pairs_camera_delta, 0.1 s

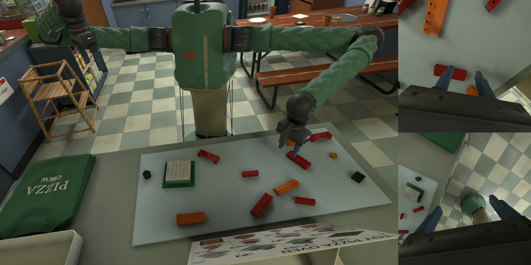R -421 -274 852, 8 74 66, -73 -41 55, 110. L 350 67 846, 8 74 67, -58 -51 64, 50. Base. Camera 715, -8 -74 -66

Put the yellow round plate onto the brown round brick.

R: position x=+0 y=+0 z=+0 | L: position x=+57 y=-1 z=+2 rotation rx=+0.2 ry=+1.4 rz=+1.2 | base forward=+0 left=+0 turn_left=+0.0
